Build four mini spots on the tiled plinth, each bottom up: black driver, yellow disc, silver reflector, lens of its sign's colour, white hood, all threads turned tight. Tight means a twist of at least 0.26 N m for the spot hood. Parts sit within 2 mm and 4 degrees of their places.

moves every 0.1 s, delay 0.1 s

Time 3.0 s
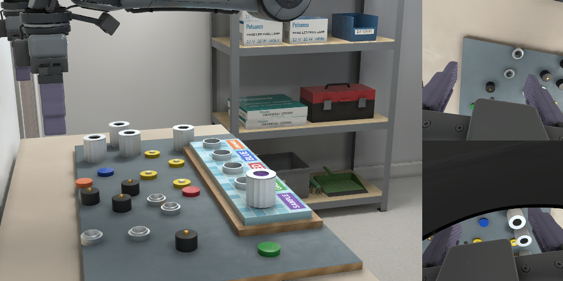C517 R396559573500600500477500597094e481498606 L443556457500600500477500597094e526510492

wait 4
Le497499503
hold
R501500500500500500460 L501500501500500500460
R510502501 L508503506e504504507
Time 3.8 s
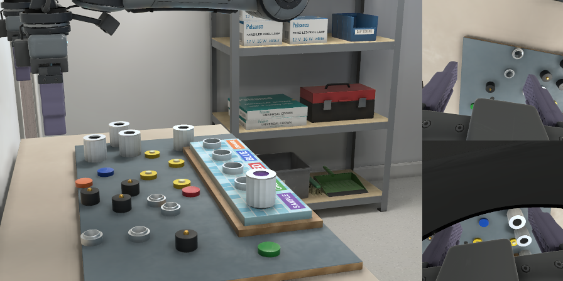C517 R396559573500600500477500597094e481498606 L443556457500600500477500597094e526510493

R522505502 L518507513
R536509503 L530512522
R545511504 L538514528
R549512504 L541515530
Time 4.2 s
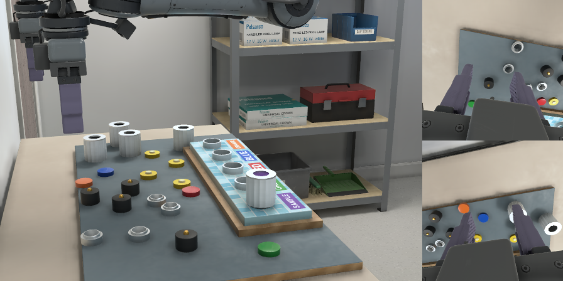C517 R408562574500600500477500597054e494508610 L452560464500600500476500597054e537516501

R550511504 L541515530
R549511503 L540514530
R549511504 L541515530e542504523
R549512504 L541515531
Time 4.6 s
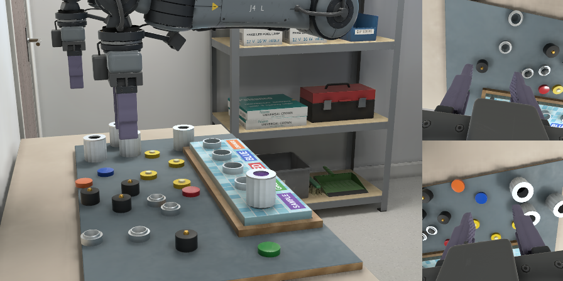C517 R430566576500600500476500597054e513517617 L471566477500600500477500597054e556519511

R549512504 L540515531
R549511503 L541515530
R549511504 L541515530
R549511504 L536513527
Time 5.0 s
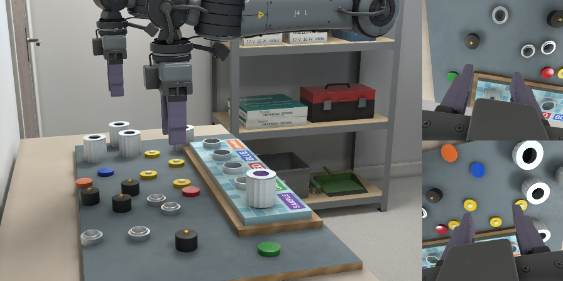C517 R449571577500600500477500597054e527519624 L487572489500600500476500597054e572519516

R549511504 L531511523
R544510503 L519507514
R538509503 L507503505
R522505501
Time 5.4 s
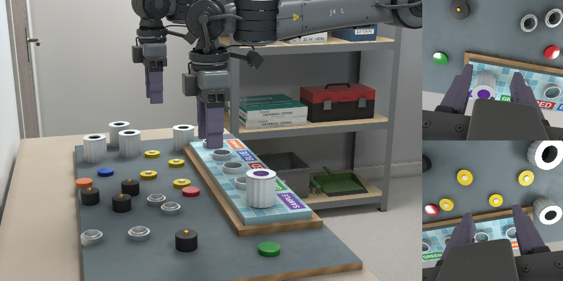C517 R470575579500600500477500597054e541519635 L500577499500600500476500597054e587516515

hold
R500500500
hold
hold
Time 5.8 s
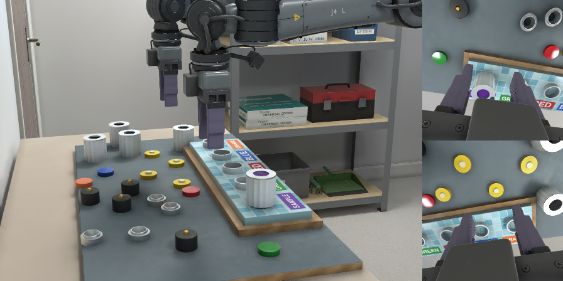C517 R476577579500600500477500597054e545518638 L500577499500600500476500597054e587516515

B504506500
B513518500
B522530500
B527537500
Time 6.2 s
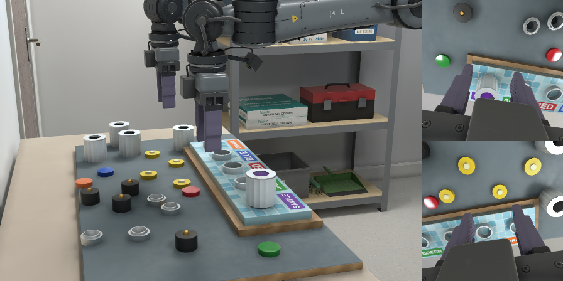C517 R473577572500600500477500597054e542518630 L497577491500600500476500597054e584516507

B526537500
B521530500
B512517500
hold
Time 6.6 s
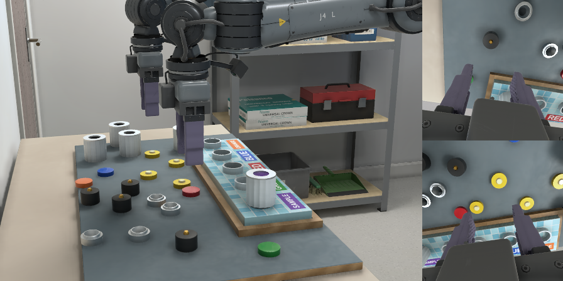C517 R467577556500600500476500597054e536518617 L491577476500600500477500597054e579516494

hold
hold
hold
hold
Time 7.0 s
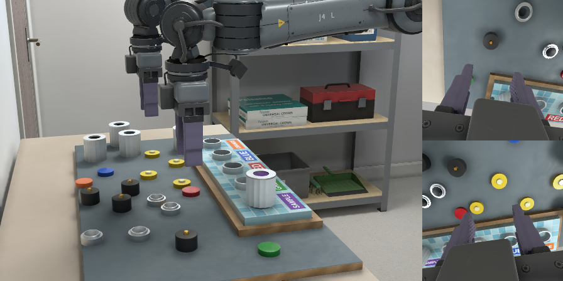C517 R467577557500600500477500597054e536518615 L491577477500600500476500597054e578516493

hold
R496507492 L499510499
R492516482 L499522498
R488527474 L498532497
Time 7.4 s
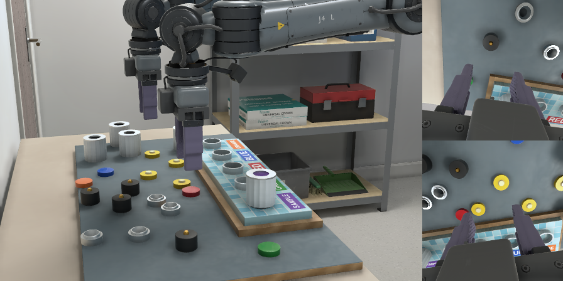C517 R466579555500600500477500597054e535518615 L491580477500600500476500597054e578516492

R487537471 L497538498
R486543471 L497541497
R486543473 L498540496
R490536479 L498533497
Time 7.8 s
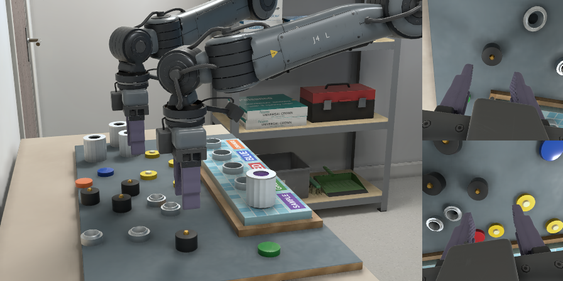C517 R460596542500600500477500597054e525520604 L490597475501600500476500597054e576517482

R494527486 L499524499
R497516493 L499514501
R499507497 L500507500
hold
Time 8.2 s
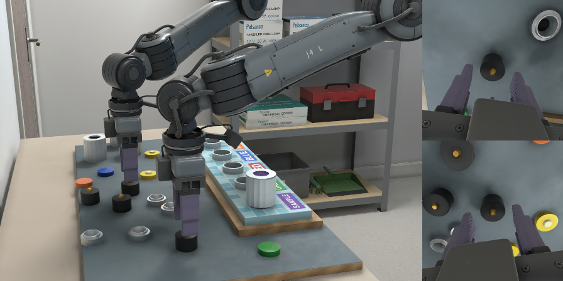C517 R457606537500600500477500597054e519519595 L489606475500600500476500597054e572517478

hold
hold
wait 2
R500507501 L499506501
R500512501 L499512501
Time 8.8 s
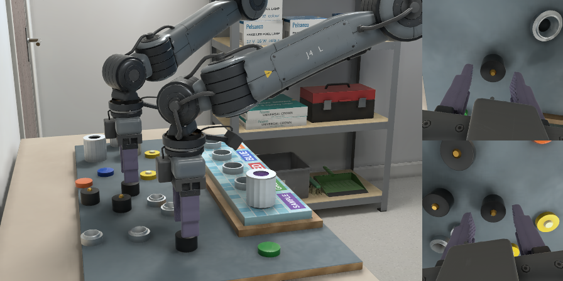C517 R457606537500600500477500597054e519519595 L489606475500600500476500597054e572517478

R499512501 L500512500
R499509500500500500475 L501509500500500500475
R500506500 L500505500
L500502500
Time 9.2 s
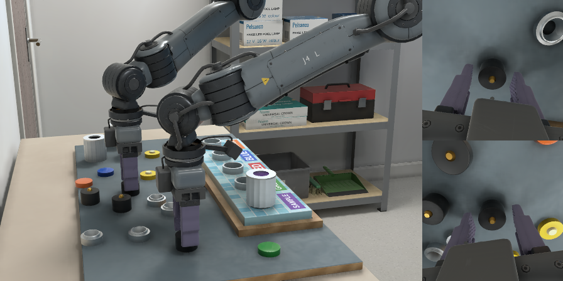C517 R457611537500600500477500597054e517519593 L489611475500600500476500597054e570518476

hold
hold
hold
hold
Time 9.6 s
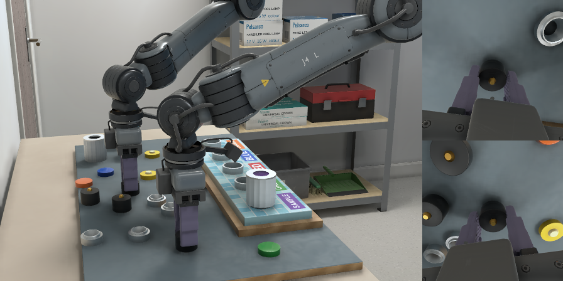C517 R457612537500600500477500597037e517519593 L489612475500600500476500597037e570518476

hold
hold
R508493505 L504491507
R516487511 L508480516
R526485519 L516474528
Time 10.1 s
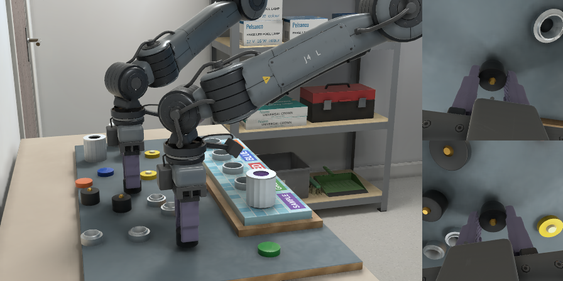C517 R459609538500600500477500597036e519519595 L490609477500600500477500597036e571517477

R531485524 L519472535
R536486526 L522473540
R537488527 L522475541
R537489526 L522477542
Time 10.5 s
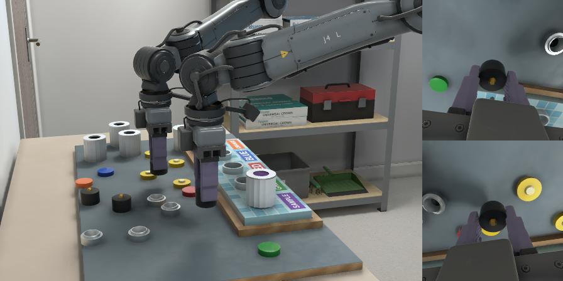C517 R476603550500600500476500597036e536519612 L500596495500600500476500597036e584513475

R536491526 L522480543
R536492527 L524485544
R537492528 L524490545
R538494527 L524502544
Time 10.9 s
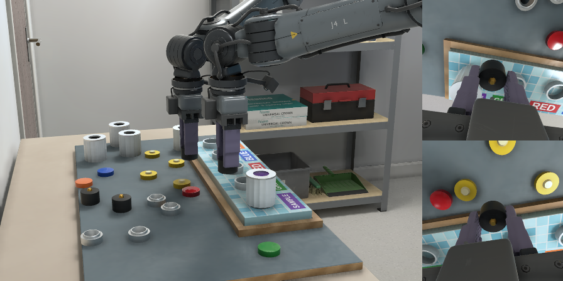C517 R490599561500600500477500597036e545515623 L509589512500600499476500597036e585512467

R536496526 L522514541
R529499522 L515521527
R521502516 L507523514
R511503508 L502516504
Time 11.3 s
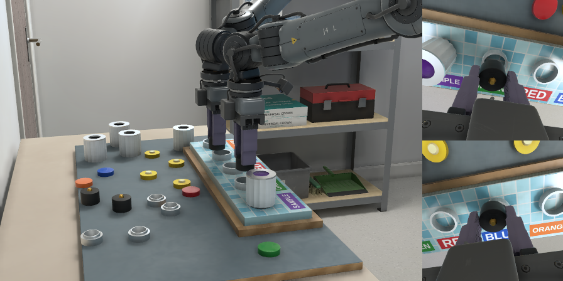C517 R504598571500600500476500597036e554508636 L517595526500600500476500597036e576513462

R504503503 L501507501
L500502500
hold
hold
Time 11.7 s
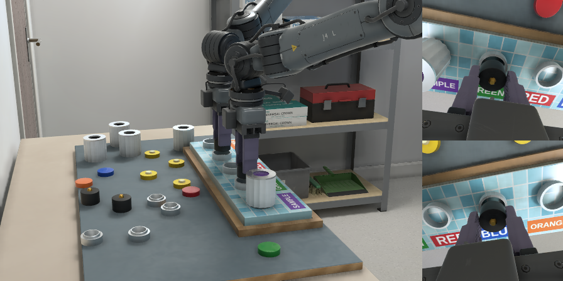C517 R506599573500600500476500597036e556506637 L518599527500600500476500597036e576514464

hold
R500504500 L499504500
R499508501 L499509500
R499511501 L499511500
R500511500500500500517 L500511499500500500517
